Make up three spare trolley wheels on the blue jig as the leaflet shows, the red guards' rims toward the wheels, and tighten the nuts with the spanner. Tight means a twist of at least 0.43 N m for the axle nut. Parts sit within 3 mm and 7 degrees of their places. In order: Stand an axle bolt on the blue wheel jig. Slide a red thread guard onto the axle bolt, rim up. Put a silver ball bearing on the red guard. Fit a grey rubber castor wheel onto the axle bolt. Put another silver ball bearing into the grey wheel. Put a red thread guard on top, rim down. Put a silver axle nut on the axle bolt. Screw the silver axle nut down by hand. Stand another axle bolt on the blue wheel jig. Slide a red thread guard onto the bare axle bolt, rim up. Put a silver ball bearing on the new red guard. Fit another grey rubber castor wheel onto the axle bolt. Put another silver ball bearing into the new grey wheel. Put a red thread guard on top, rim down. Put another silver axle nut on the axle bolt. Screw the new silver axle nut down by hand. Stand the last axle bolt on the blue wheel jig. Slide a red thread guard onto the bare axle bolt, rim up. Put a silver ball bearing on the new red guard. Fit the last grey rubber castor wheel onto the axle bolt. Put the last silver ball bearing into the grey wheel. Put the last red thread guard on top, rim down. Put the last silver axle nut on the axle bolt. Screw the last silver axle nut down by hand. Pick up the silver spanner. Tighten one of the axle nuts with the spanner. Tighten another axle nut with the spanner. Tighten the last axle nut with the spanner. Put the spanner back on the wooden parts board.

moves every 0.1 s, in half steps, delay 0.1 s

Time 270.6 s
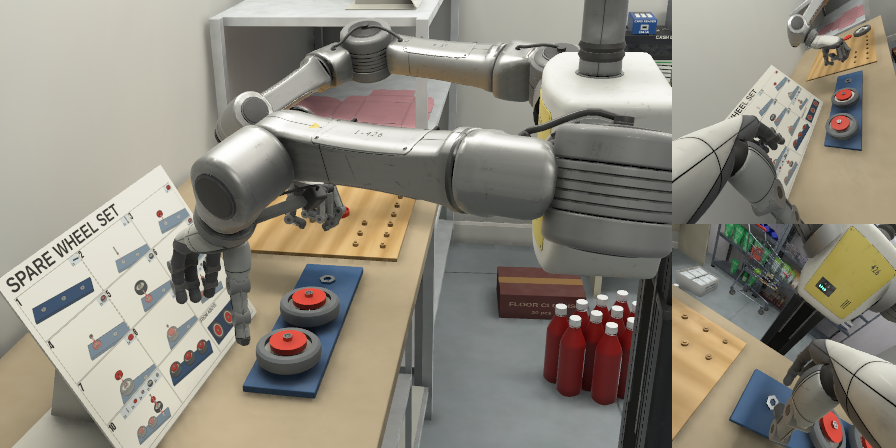C524 R486650589499600497599500485016t516528622i518574624m507547580r489544571e516584651 L464620457500600500555500417104t509510633i525388635m506387635r489387631e556561399

R506498624504412500500e511450509
R504498623504414500500e518420509
R507496622504414500500e526422516
R507496622504414500500e533428523
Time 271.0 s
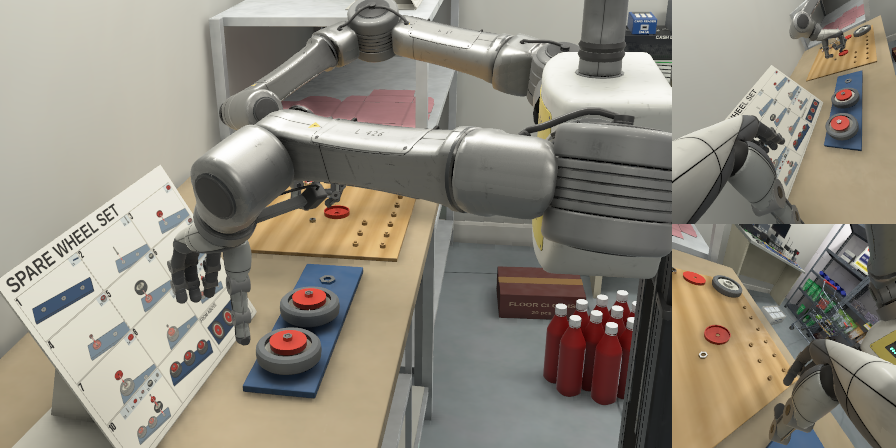C524 R487650613500600498590501544016t516528622i518574624m507547580r489544571e521571655 L464620457500600500555500417104t509510633i525388635m506387635r489387631e556561399

R506498624504412500500e543438533
R505498625504412500500
R508498625503414499500
R506496624502414501500
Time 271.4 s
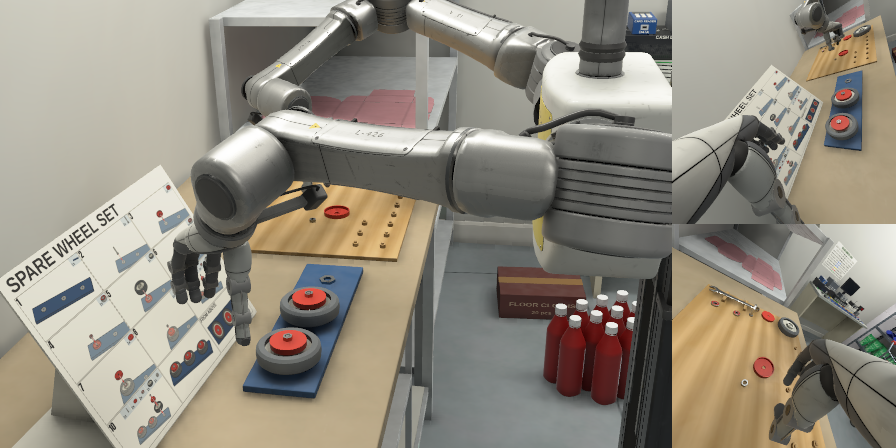C524 R488650638501600499548501588016t516528622i518574624m507547580r489544571e532561665 L464620457500600501555500417104t509510633i525388635m506387635r489387631e556561399

R507498622502414501500
R507498622501412503500
R509498623502412504500
R508498625502414504500
